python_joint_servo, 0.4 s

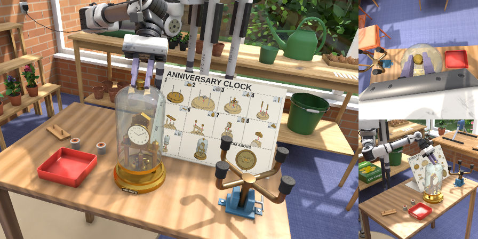R joints 12 93 -74 102 63 -78 -128, 742 402 313, 53 42 -73, 63 -78 0, 23. Torso joints 653. Base. Camera 1145 871 567, -67 -55 -50, -67 74 9
arm.servo_j([0.207, 1.624, -1.294, 1.784, 1.096, -1.363, -2.237])
arm.gripper.move(0.023)
torso.move(0.653)
base.move(0.000, 0.000, 0.000)

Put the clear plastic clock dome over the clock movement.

arm.servo_j([0.200, 1.602, -1.311, 1.767, 1.094, -1.355, -2.244])
arm.gripper.move(0.000)
